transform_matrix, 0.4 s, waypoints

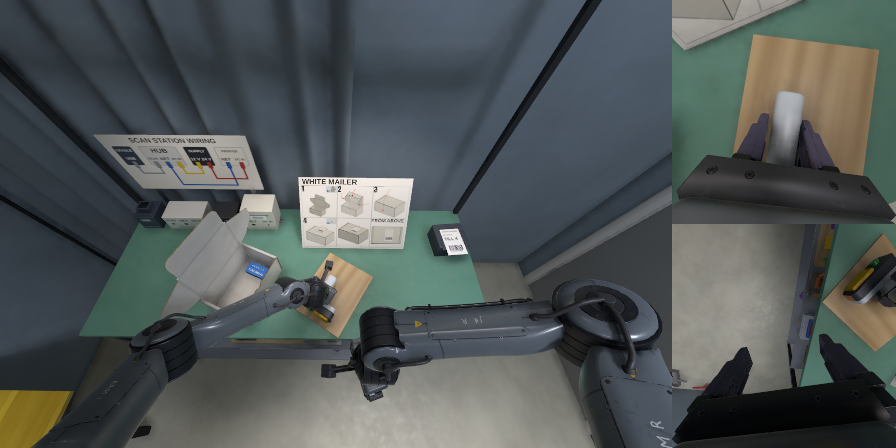R 291 -45 212, 1 4 -100, 89 45 3, 94. L 543 102 40, 43 -7 -90, -39 -91 -12, 43. Base. Camera 230 12 941, 55 9 -83, 17 -99 0
right matrix: -0.454 0.891 0.011 0.291 0.891 0.453 0.036 -0.045 0.027 0.027 -0.999 0.212; gripper: 0.094
left matrix: 0.814 -0.389 0.432 0.543 -0.402 -0.913 -0.066 0.102 0.420 -0.120 -0.899 0.040; gripper: 0.043
base: 0.000 0.000 0.000

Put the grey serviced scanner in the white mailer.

left matrix: 0.814 -0.389 0.432 0.543 -0.401 -0.914 -0.066 0.103 0.421 -0.120 -0.899 0.043; gripper: 0.000
